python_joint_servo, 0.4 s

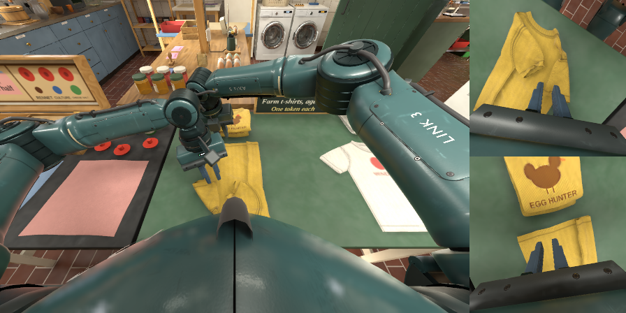R joints 99 -7 -111 63 -87 80 69, 533 45 80, 20 -18 -96, -2 -98 18, 18. L joints 75 35 -78 118 89 -89 -79, 347 62 87, -13 -18 -97, -34 93 -13, 18. Torso joints 360. Base. Head 0 50. Camera 106 0 464, 64 0 -77, 0 -100 0
right.servo_j([1.721, -0.115, -1.941, 1.097, -1.512, 1.392, 1.204])
right.gripper.move(0.018)
left.servo_j([1.302, 0.606, -1.359, 2.052, 1.558, -1.561, -1.387])
left.gripper.move(0.018)
torso.move(0.360)
base.move(0.000, 0.000, 0.000)
head.move(-0.001, 0.872)

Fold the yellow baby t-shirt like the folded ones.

right.servo_j([1.710, -0.115, -1.919, 1.084, -1.506, 1.362, 1.203])
left.servo_j([1.329, 0.626, -1.383, 2.087, 1.527, -1.567, -1.061])
